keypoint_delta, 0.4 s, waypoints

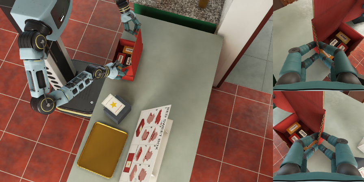R -78 1527 692, 63 69 35, 48 1 -88, 0, tips 19 -2 129, 19 12 131, -19 6 130, -19 -6 132. L -13 1526 937, 38 69 -61, -85 -1 -53, 0, tips 19 3 128, 19 -12 130, -19 -5 129, -19 6 131. Base. Camera 1685, 0 94 35, 100 0 0

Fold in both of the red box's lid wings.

R476510554527497451516497446t500510495i500471485m500480488r500527483 L454510464547499531539499541t499493496i500526487m500518489r500476485 B500500500
